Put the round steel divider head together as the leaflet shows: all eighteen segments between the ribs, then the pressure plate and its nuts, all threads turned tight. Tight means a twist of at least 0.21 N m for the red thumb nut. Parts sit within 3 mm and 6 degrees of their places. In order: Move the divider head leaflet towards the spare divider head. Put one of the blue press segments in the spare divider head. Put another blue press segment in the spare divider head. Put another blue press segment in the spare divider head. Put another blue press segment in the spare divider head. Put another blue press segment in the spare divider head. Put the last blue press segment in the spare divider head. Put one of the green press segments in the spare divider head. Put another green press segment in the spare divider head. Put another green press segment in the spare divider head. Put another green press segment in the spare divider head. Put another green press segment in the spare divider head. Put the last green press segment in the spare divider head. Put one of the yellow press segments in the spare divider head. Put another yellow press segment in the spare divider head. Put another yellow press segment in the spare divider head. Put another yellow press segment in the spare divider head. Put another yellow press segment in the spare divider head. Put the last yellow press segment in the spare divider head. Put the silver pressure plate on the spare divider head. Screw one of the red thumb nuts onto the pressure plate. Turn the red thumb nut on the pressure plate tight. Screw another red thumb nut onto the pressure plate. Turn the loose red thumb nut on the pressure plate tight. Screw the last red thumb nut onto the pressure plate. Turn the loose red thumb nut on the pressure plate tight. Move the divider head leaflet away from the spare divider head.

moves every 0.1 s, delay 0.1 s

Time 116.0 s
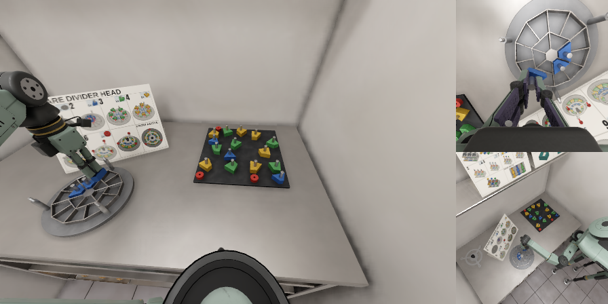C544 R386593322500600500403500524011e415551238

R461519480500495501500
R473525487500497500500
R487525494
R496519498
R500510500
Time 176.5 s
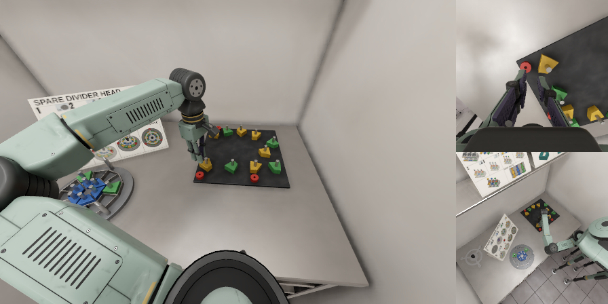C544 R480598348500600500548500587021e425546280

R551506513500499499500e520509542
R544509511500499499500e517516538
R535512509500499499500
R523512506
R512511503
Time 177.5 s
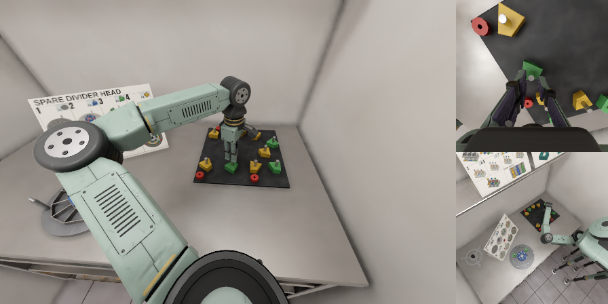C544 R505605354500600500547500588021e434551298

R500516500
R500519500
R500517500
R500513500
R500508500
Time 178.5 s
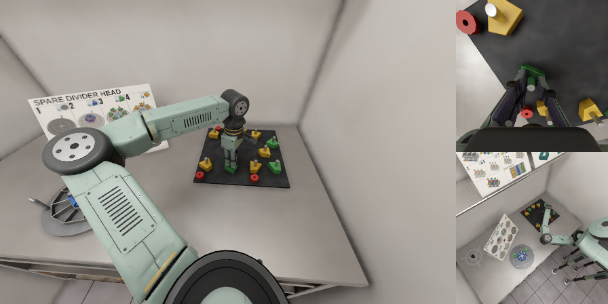C544 R505614354500600500547500588021e433555299

hold
hold
hold
hold
hold
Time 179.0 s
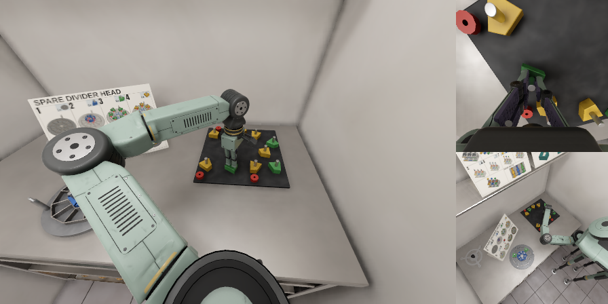C544 R505614354500600500547500588011e433555299

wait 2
R499490500
R496479499
R487467495500499500500
R477460491
R465462487500498500500
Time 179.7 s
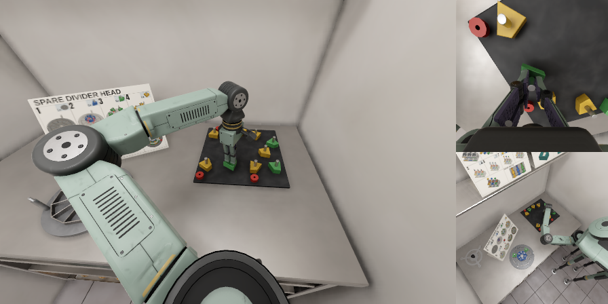C544 R501604353500600500546500589011e431550293

R456470484500498501500
R450479481499497501500
R447485480499497500500
R446491480499497500500
R445495480499496500500
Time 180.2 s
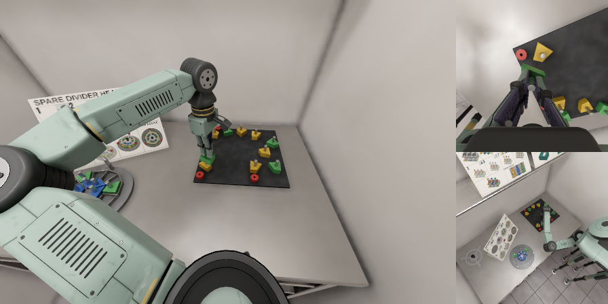C544 R480591345500600501542499591011e422549277

R446498480500496501500
R446500480500496501500
R446500480500496501500e493498456
R445500480499495500500e498490455
R446500480499495500500e499495461
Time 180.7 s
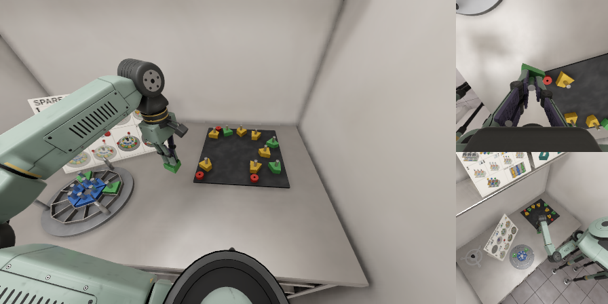C544 R451590334500600501536499593011e415553254

R445500479500495501500
R446500480500495501500
R447500480500496501500e504494471
R446501480500496500500e506490473
R445499479500495501500
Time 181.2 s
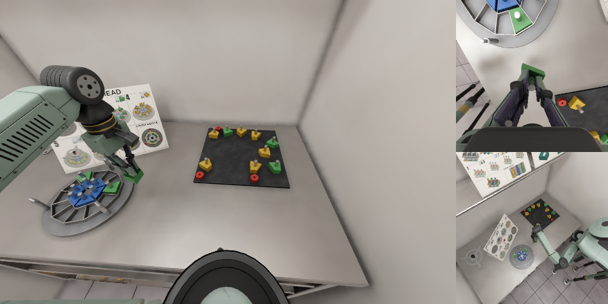C544 R423590323501600500528500596011e415552236

R446499480500496501500
R447501481500496501500
R446502480500496501500
R446504480500497501500
R447510481500497501500
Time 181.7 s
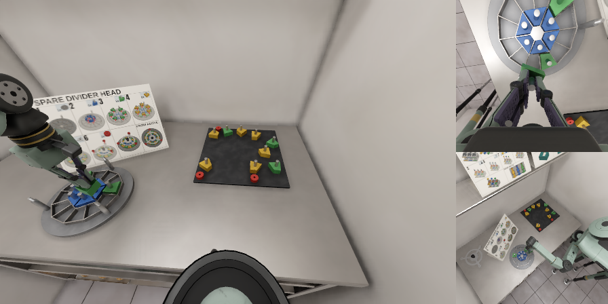C544 R394590312500600500520499598011e416553227

R450518482499497501500
R461525486
R473529491500499501500
R486526496
R494519499
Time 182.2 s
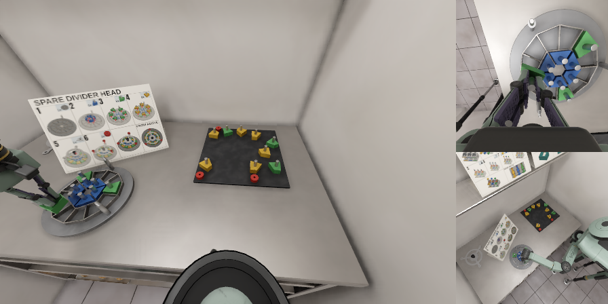C544 R371600303500600500517500599011e414560227

R499510500
hold
hold
hold
R500501500
R500503500500502500500
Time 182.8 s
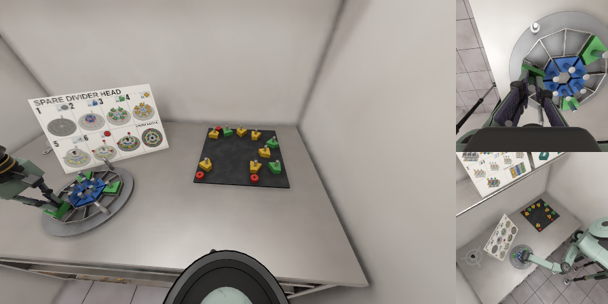C544 R370605303500600500516500599011e414562226

R501505500500503500500
R501506500500503500500
R500506500500503500500
R500505500
R500505500
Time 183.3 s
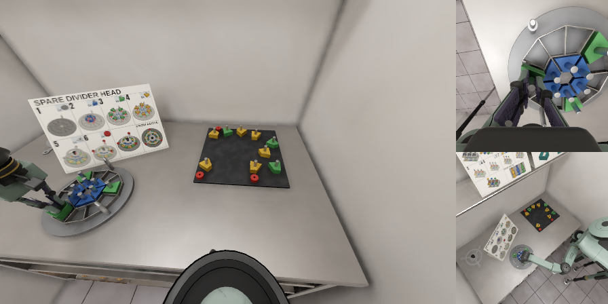C544 R370608303500600500521500598011e414564225

R500505500
R500505501
R500505501
R500505500
R500504500
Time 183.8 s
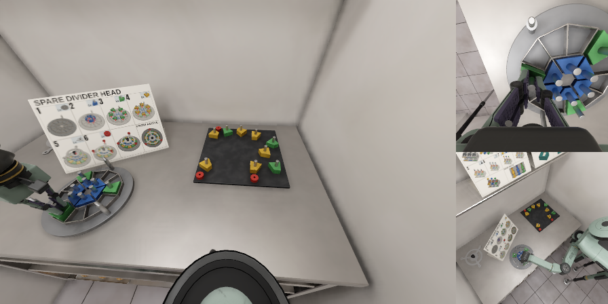C544 R370611303500600500521500598011e413565225

R500504500
R500503500
R500503500500500500510
R500502500500500500509
hold
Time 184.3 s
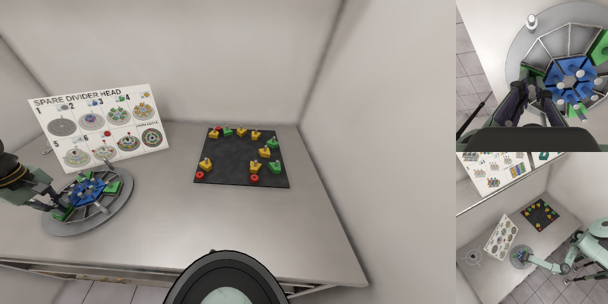C544 R370613303500600500521500598011e413566225

hold
hold
hold
R500491500
R500480500
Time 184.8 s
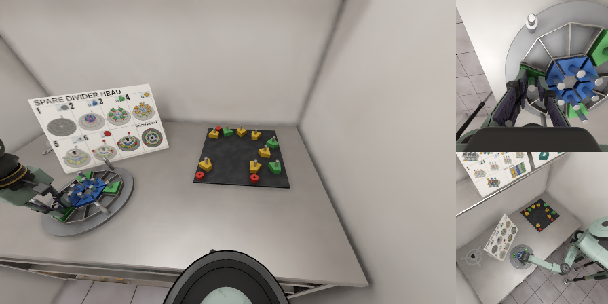C544 R370613303500600500521500598020e413566225

R501466500
R504460503
R518471516
R533488530
R541499536
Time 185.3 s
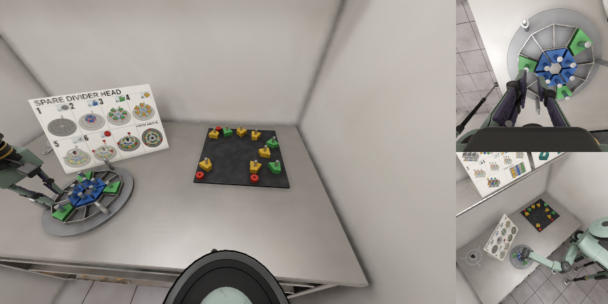C544 R375598307500600500521500598020e414559228

R542500537
R541500536
R542500537
R541500536500500499500
R541500536
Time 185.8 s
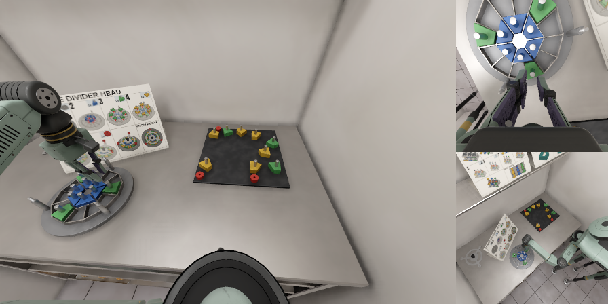C544 R397597327499600500521500598020e413557239

R541500536
R540500536
R541500536
R541500536
R541500536
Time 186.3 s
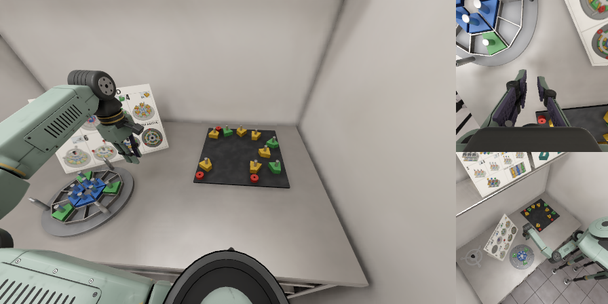C544 R418597346500600500521500598020e415554256

R541500536
R541500536
R542500536
R542500536
R541500536
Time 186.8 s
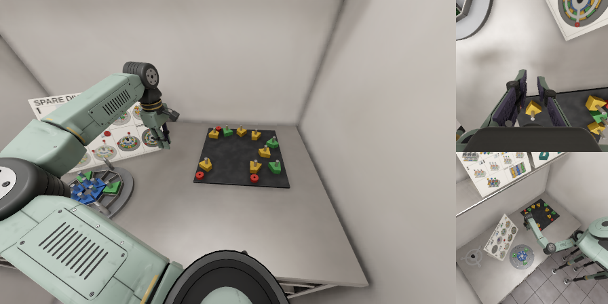C544 R440597365500600499521501598020e421553277

R541500537
R540500536
R542500536
R542500536
R541500537
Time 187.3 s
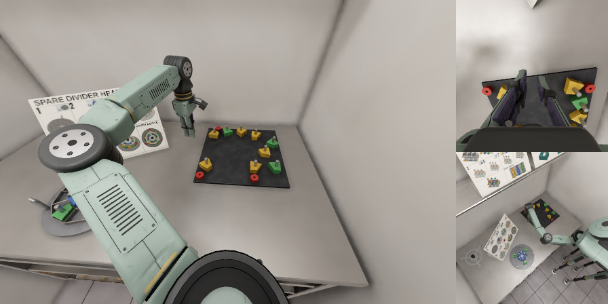C544 R462597385500600499521501598020e434552298

R541500537
R540501536
R540502536
R541504537
R540506535
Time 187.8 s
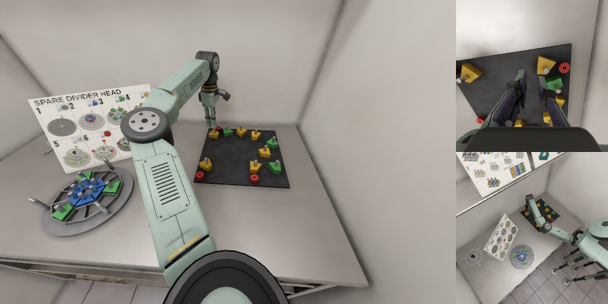C544 R484598404500600499521501598020e456554318

R534510530
R527513524
R516514516
R508513509
R501508504
